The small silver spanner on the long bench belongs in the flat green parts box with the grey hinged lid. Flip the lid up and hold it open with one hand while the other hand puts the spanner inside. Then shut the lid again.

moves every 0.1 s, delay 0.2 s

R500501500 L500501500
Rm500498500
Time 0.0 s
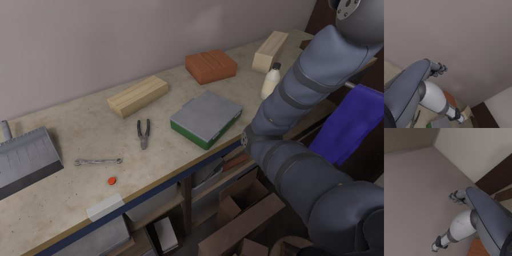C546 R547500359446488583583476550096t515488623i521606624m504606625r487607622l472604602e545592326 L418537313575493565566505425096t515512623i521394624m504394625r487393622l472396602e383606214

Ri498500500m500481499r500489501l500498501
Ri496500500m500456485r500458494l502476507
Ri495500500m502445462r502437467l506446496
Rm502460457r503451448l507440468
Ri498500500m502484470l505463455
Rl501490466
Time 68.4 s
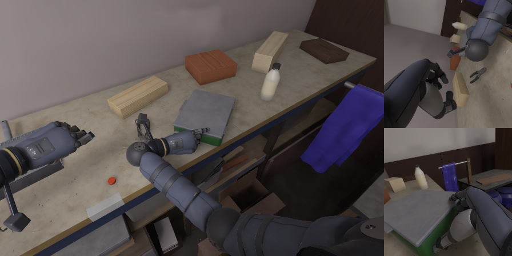C546 R503633371536553577592466481072t514486622i517602625m506543574r491540565l479539560e522623287 L431600329494571570417535457009t518470607i518436608m506456574r490459566l479461560e367552225

hold
R500507502t504503501
Ri494489501
Rt505504501
Rt504504502
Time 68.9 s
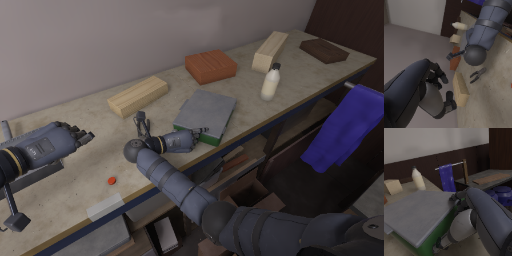C546 R503633372538552576591466478072t514486622i516602625m506543574r491540565l479539560e520622288 L431600329494571570417535457009t518470607i518436608m506456574r490459566l479461560e367552225

Rt504505502i493488502
hold
R501505501t505505502
R501501500e502499505
R501496499t505505502e504498506
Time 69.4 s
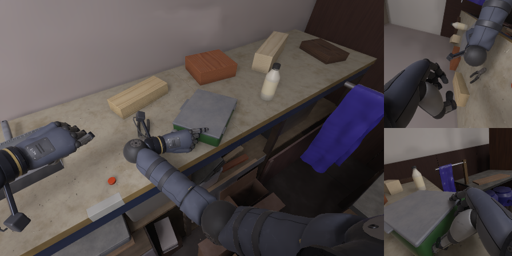C546 R503632372538553576591465478071t514487623i516602625m506543574r491540565l479539560e520622288 L431600329494571570417535457009t518470607i518436608m506456574r490459566l479461560e367552225

R499491496e501499503
R497487494i497492501e496499498
R497488495t502502501i499498500e495499497
Rt498498499i502510498
R500500499t497497499i503513497
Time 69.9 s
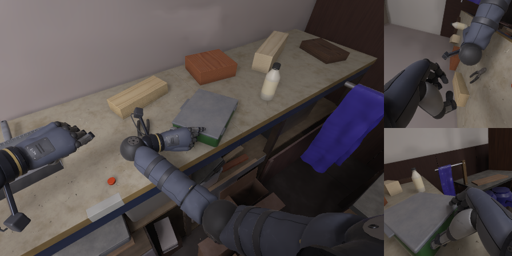C546 R502627369538553575592467477061t519491624i511592627m506543574r491540565l479539560e520622288 L431600329494571570417535457009t518470607i518436608m506456574r490459566l479461560e367552225

Rt497497499i504511498
hold
hold
hold
R503497498500496500500e511505501
R506493496500492500500e523510501
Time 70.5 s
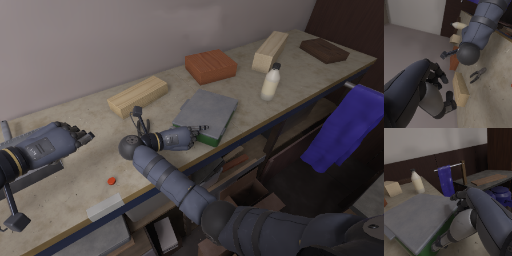C546 R502627369538553575592467477071t515488623i515605624m506543574r491540565l479539560e520622288 L431600329494571570417535457009t518470607i518436608m506456574r490459566l479461560e367552225

R511489494500488500500e533513501
R513485493500485499500e539514501
R515482491499483498500e539514495
R517481490498483497500
R518479490498483496500
